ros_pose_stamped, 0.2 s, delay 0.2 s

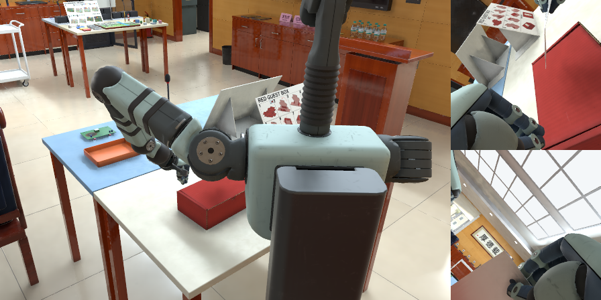R 492 149 972, 62 60 -50, 36 35 86, 0, tips 12 34 104, 17 43 104, 3 42 105, -10 38 101. L 447 319 935, 14 -6 -99, -89 43 -15, 0, tips 12 -33 104, 18 -40 105, 3 -41 105, -10 -42 102. Base. Camera -690 190 1629, 89 -1 -45, 0 -100 2
right_pose: {position: {x: 0.4922, y: 0.1489, z: 0.9724}, orientation: {x: 0.339, y: 0.798, z: 0.461, w: 0.192}}
right_gripper: {position: 0.0000}
right_thumb: {thumb_x: 0.0125, thumb_y: 0.0339, thumb_z: 0.1036}
right_index: {index_x: 0.0174, index_y: 0.0434, index_z: 0.1044}
right_middle: {middle_x: 0.0031, middle_y: 0.0415, middle_z: 0.1047}
right_ring: {ring_x: -0.0101, ring_y: 0.0385, ring_z: 0.1008}
left_pose: {position: {x: 0.4472, y: 0.3185, z: 0.9352}, orientation: {x: -0.531, y: 0.844, z: -0.063, w: 0.041}}
left_gripper: {position: 0.0000}
left_thumb: {thumb_x: 0.0115, thumb_y: -0.0328, thumb_z: 0.1039}
left_index: {index_x: 0.0179, index_y: -0.0398, index_z: 0.1047}
left_middle: {middle_x: 0.0031, middle_y: -0.0406, middle_z: 0.1051}
left_ring: {ring_x: -0.0102, ring_y: -0.0422, ring_z: 0.1020}
base: {forward: 0.0000, left: 0.0000, turn_left: 0.000}

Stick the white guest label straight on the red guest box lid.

right_pose: {position: {x: 0.5224, y: 0.1769, z: 0.9504}, orientation: {x: 0.340, y: 0.801, z: 0.455, w: 0.189}}
right_thumb: {thumb_x: 0.0118, thumb_y: 0.0429, thumb_z: 0.1004}
right_index: {index_x: 0.0166, index_y: 0.0388, index_z: 0.1025}
right_middle: {middle_x: 0.0039, middle_y: 0.0374, middle_z: 0.1027}
left_pose: {position: {x: 0.4759, y: 0.3031, z: 0.9271}, orientation: {x: -0.531, y: 0.844, z: -0.064, w: 0.040}}
left_thumb: {thumb_x: 0.0125, thumb_y: -0.0360, thumb_z: 0.1030}
left_index: {index_x: 0.0184, index_y: -0.0409, index_z: 0.1046}
left_middle: {middle_x: 0.0032, middle_y: -0.0400, middle_z: 0.1042}
left_ring: {ring_x: -0.0102, ring_y: -0.0421, ring_z: 0.1020}
